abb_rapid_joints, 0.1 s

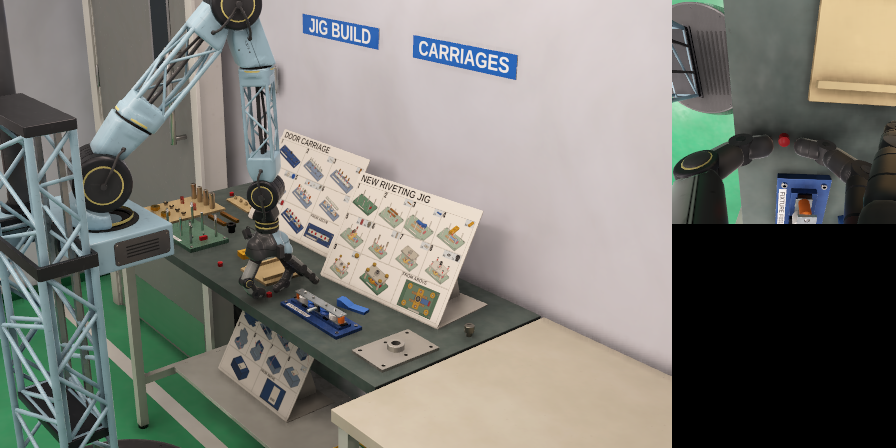R joints 19 36 -1 141 29 3 -47, 429 -132 11, 0 1 -100, 100 -3 0, 24, tips 0 -25 158, 30 125 157, 0 22 160, -30 124 157. Torso joints 529. Base. Camera -753 -1840 1011, 59 72 -36, 77 -64 0
MoveAbsJ [18.6,36.2,-1.5,141.5,29.4,2.5,-47.4], vmax, fine, tool0;
g_MoveTo 24.0;
Set_thumb [0.0,-25.0,158.4];
Set_index [30.3,124.9,156.8];
Set_middle [0.0,22.3,160.4];
Set_ring [-30.3,124.5,157.2];
Set_torso [529.2];
Set_base [0.0,0.0,0.0];

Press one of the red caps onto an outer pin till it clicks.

MoveAbsJ [18.9,36.3,-1.2,141.5,29.4,2.2,-47.4], vmax, fine, tool0;
g_MoveTo 23.6;
Set_thumb [0.0,-25.0,158.5];
Set_index [30.3,124.9,156.9];
Set_middle [0.0,22.5,160.3];
Set_ring [-30.3,124.3,157.6];
